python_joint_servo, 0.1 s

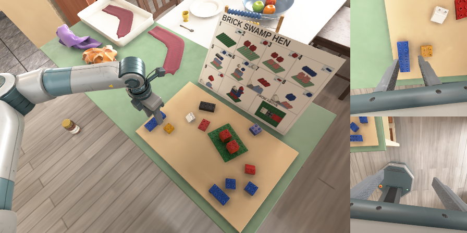R joints 113 37 -85 122 -64 96 -93, 449 -140 1127, 0 0 -100, 0 -100 0, 128. L joints 82 78 -88 106 -93 85 -136, 505 519 889, 0 0 -100, 25 -97 0, 50. Torso joints 679. Camera 444 119 1532, 17 47 -86, 82 -56 -15
right.servo_j([1.971, 0.652, -1.477, 2.137, -1.120, 1.676, -1.616])
right.gripper.move(0.128)
left.servo_j([1.439, 1.356, -1.535, 1.858, -1.626, 1.487, -2.381])
left.gripper.move(0.050)
torso.move(0.679)

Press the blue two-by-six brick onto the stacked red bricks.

right.servo_j([1.971, 0.652, -1.477, 2.136, -1.121, 1.677, -1.617])
left.servo_j([1.418, 1.384, -1.542, 1.857, -1.632, 1.459, -2.480])
